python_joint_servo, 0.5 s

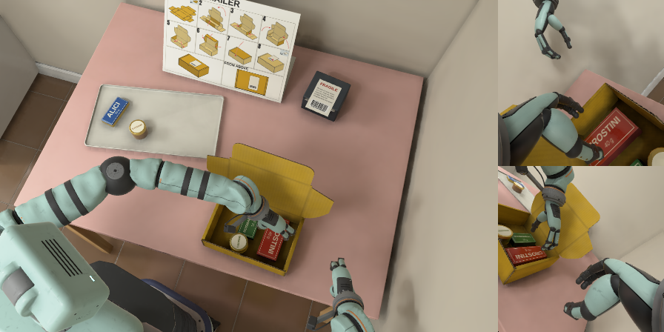R joints 8 55 38 114 111 -105 18, 427 -451 963, 15 7 -99, 90 40 16, 35, tips 13 16 104, 17 63 105, 3 63 105. L joints 104 0 -83 53 115 -51 1, 476 -261 889, 0 0 -100, -15 99 0, 62, tips 12 -2 104, 18 -76 106, 3 -76 105. Torso joints 197. Base. Camera 186 -351 2080, 33 19 -93, 49 -87 0
right.servo_j([0.135, 0.954, 0.670, 1.994, 1.946, -1.835, 0.307])
right.gripper.move(0.035)
right.move_thumb(0.013, 0.016, 0.104)
right.move_index(0.017, 0.063, 0.105)
right.move_middle(0.003, 0.063, 0.105)
left.servo_j([1.820, 0.004, -1.453, 0.920, 2.015, -0.889, 0.023])
left.gripper.move(0.062)
left.move_thumb(0.012, -0.002, 0.104)
left.move_index(0.018, -0.076, 0.106)
left.move_middle(0.003, -0.076, 0.105)
torso.move(0.197)
base.move(0.000, 0.000, 0.000)

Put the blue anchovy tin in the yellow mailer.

right.move_thumb(0.013, 0.015, 0.105)
right.move_index(0.017, 0.063, 0.106)
left.servo_j([1.828, 0.009, -1.443, 0.924, 2.024, -0.904, 0.028])
left.gripper.move(0.061)
left.move_index(0.018, -0.075, 0.106)
